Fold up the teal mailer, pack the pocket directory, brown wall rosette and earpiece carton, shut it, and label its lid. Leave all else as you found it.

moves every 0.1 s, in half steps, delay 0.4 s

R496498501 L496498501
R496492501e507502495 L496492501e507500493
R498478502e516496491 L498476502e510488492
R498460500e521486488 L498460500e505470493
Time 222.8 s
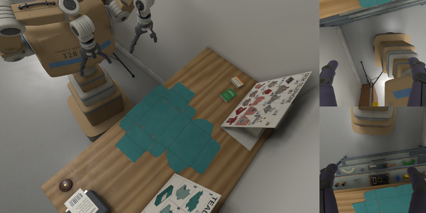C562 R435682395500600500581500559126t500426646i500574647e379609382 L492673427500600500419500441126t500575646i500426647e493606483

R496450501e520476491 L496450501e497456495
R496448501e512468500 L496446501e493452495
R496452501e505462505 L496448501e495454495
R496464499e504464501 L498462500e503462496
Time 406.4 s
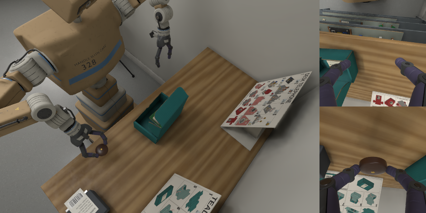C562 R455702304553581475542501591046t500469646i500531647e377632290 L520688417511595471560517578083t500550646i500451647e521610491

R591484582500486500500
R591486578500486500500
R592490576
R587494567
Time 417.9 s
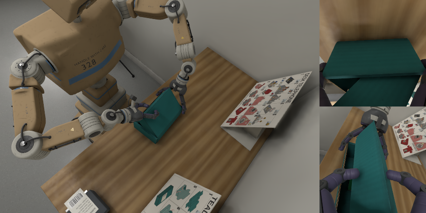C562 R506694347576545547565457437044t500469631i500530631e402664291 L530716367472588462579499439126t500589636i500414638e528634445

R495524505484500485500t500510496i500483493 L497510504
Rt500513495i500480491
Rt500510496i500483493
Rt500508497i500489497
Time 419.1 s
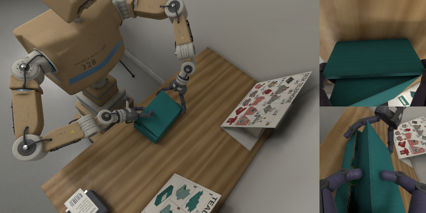C562 R503703349582540542558440444030t500475630i500521630e398671291 L530716367472588462579499439126t500589636i500414638e528634445

R485508514515498517500t500492501i500508500
R484508509515500517500t500490505i500513506
R486508508515500517500t500493505i500513507
R491512506517500519500i500511507
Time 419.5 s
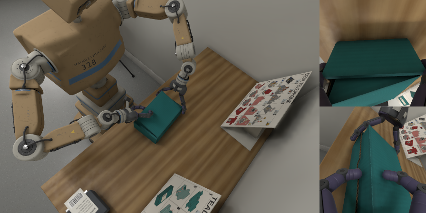C562 R501705352575544548566453441036t500473630i500525630e399670291 L530716367472588462579499439126t500589636i500414638e528634445

R495514505517500517500
R495516503512500512500
R497516504507500507500i500500501
R497516504503500505500i500498500
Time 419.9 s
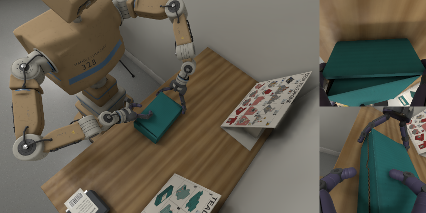C562 R498707353571547553570466437058t500464634i500538636e399670291 L530716367473588462579499439126t500589636i500414638e528634445

R500512502i500497500e506498501
R500510502i500495499
Ri500494499
Ri500494499
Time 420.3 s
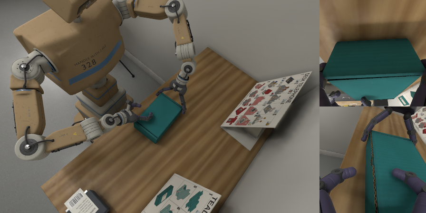C562 R497710354567548557572477435062t500464635i500542638e399671292 L530716367472588462579499439126t500589636i500414638e528634445

R498508502i500492499
Ri500491499
Ri500490499
R498498502i500490499
R500478500i500489498
R501458494498498502500i500489498
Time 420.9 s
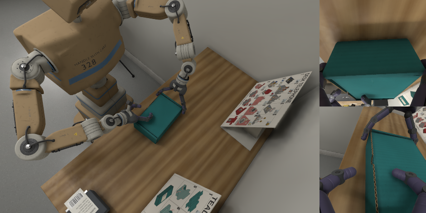C562 R498711354567548557572476435061t500464635i500541637e400671292 L530716367472588462579499439126t500589636i500414638e528634445

R499446486488496500500i500498499
R491446474474494497500i500503500
R483450462456492496500i500505501
R476454455446488494500
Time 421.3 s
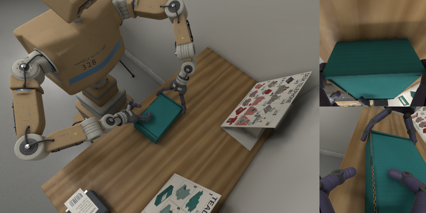C562 R498707353566549557573477435052t500463635i500532635e400668291 L530716367472588462579499439126t500589636i500413638e528634445

R472454452442486493500
R471456450440486493500
R471458450440488495500i500501500 Lt500495504i500511506
R470458452440488495500e495432507
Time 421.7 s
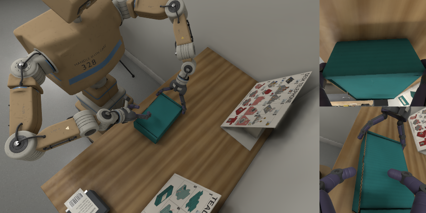C562 R495697345565561545575458448055t500463635i500535636e399656290 L530716367472588462579499439126t500589636i500413638e528634445

R472458452442488493500
R472458452442488493500
R470460452442488495500
R477466461452490495500 Lt500492504i500510505
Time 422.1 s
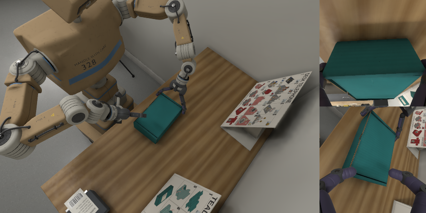C562 R488689333565572522576438478056t500464635i500536636e397642290 L530716367472588462579499439126t500591636i500414638e528634445

R488480479474494497500
R496494497
hold
hold
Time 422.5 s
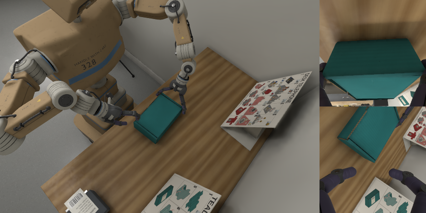C562 R483681323568573499573432511056t500464635i500536636e394633291 L530716367473588462579499439126t500591636i500414638e528634445

hold
hold
Rt500496504i500504503
Rt500484510i500516509
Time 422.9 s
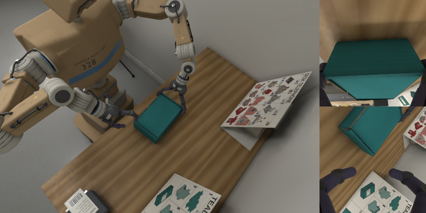C562 R482680322568573497573433513056t500464635i500536636e394633291 L530716367472588462579499439126t500589636i500414638e528634445

Rt500473511i500526511
Rt500471507i500531507
Rt500481503i500520503
Rt500488500i500513500
Rt500494499
hold
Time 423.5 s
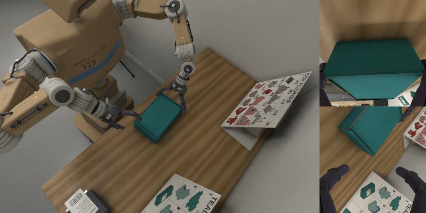C562 R482680322568573498573433513107t500438647i500561647e394633291 L530716367472588462579499439126t500589636i500414638e528634445

hold
R465504467501502496500t500504500i500495500 L499504504t500496503i500508505
R433508435502502490500t500513500i500488500 L499498506t500498501i500503502
R415510419504502489500 L497492506t500501499i500499499
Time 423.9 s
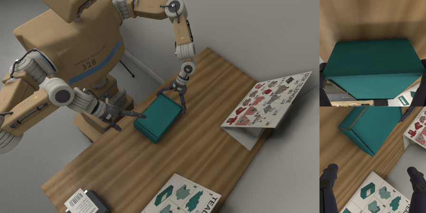C562 R482680322568573498573433513126t500426646i500574647e394633291 L530716367472588462579499439126t500589636i500414638e528634445

R415512419504502489500t500510500i500489500 L501486506t500503497i500497497
R417512422504502489500t500507500i500489500 L508468514t500505495i500494496
R415510421504500489500t500505500i500489500 L514448523t500506495i500491495
R417508422504500489500t500505500i500489500 L521434532t500505497i500492496
